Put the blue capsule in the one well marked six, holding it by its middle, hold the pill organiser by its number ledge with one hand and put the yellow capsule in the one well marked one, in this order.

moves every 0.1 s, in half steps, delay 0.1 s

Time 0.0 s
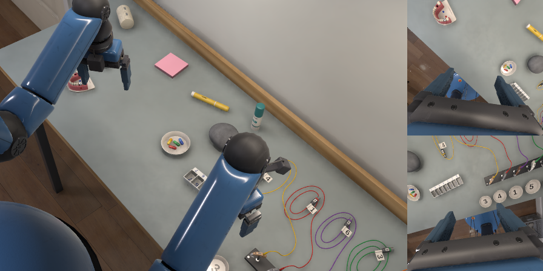C552 R531712371502600508555506417094e490681302 L456712457504600503599496486094e418678387

hold
R500504500 L500504500
R500514500e500516500 L500514500e500516500
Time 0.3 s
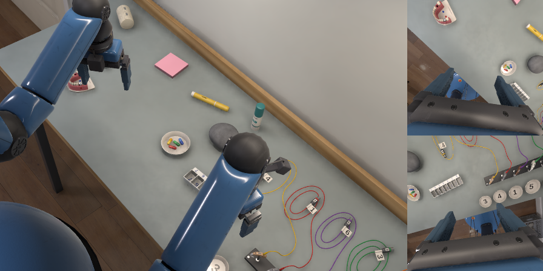C552 R531712371502600508555506417094e490681302 L456712457504600503599496486094e418678387

R500530500e500532500 L500530500e500532500
R500542500e500542500 L500542500e500542500
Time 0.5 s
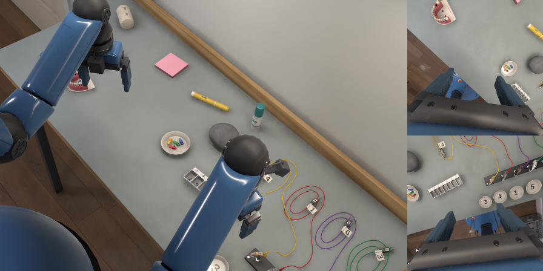C552 R531715371502600508555506417094e490682302 L456715457504600503599496486094e418680387

R500550500e499544498 L500550500e499544498
R500550500e499544498 L500550500e499544498
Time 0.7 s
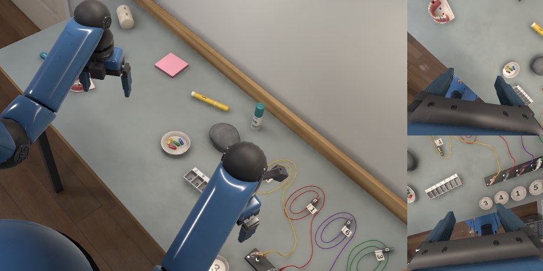C552 R531720371502600508555506417094e490686302 L456720457504600503599496486094e418684387

R500544500e499542498 L500544500e499542498
R499538498e500540500 L499538498e500540500
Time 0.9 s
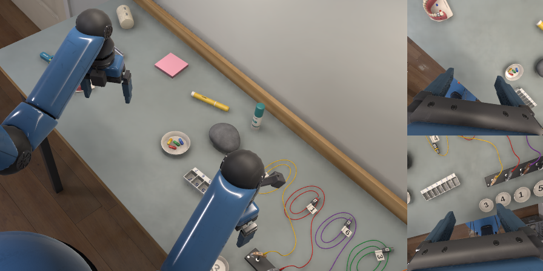C552 R531726371502600508555506417094e490691302 L456726457504600503599496486094e418689387

R499540498e500540500 L499540498e500540500
R500540500e500540500 L500540500e500540500
